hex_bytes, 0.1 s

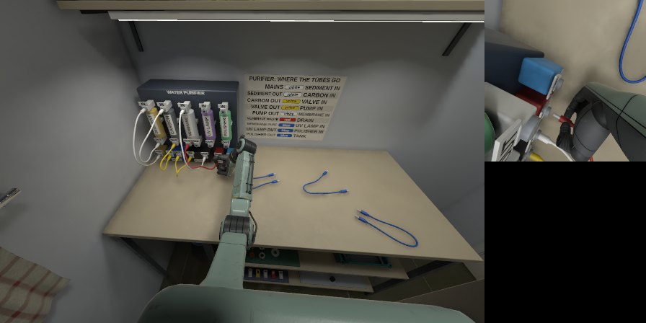R -150 628 655, -91 27 32, 27 96 -3, 0, tips 22 43 127, 24 68 131, 8 54 76, -14 52 67. Base. Head -86 43. Camera 690, 0 68 73, 100 0 0

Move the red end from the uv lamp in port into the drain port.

82D80380B8038047EDFFF800800800800800800800800800800800800800800800800800
